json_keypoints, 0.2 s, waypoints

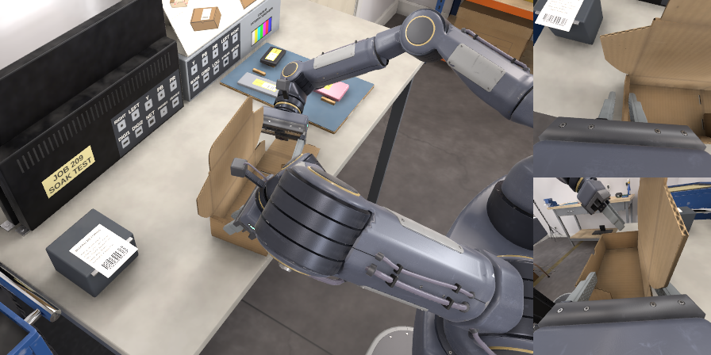R 579 -27 61, -24 91 -33, 97 25 -3, 93. L 531 174 85, 58 10 -81, 17 -99 0, 24. Base. Camera 167 661 875, 35 -58 -74, -84 -55 3
{"right": {"points": [608.3, -136.8, 100.2, 524.4, -41.2, 62.2, 634.3, -13.3, 59.0]}, "left": {"points": [462.1, 161.8, 182.7, 534.9, 152.4, 85.3, 527.6, 195.3, 85.5]}, "base": [0.0, 0.0, 0.000]}

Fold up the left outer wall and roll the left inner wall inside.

{"right": {"points": [607.4, -138.0, 91.8, 525.5, -42.2, 50.6, 634.8, -14.9, 50.9]}, "left": {"points": [462.5, 162.1, 176.6, 535.5, 153.1, 79.3, 527.8, 196.0, 79.4]}, "base": [0.1, 0.1, 0.000]}
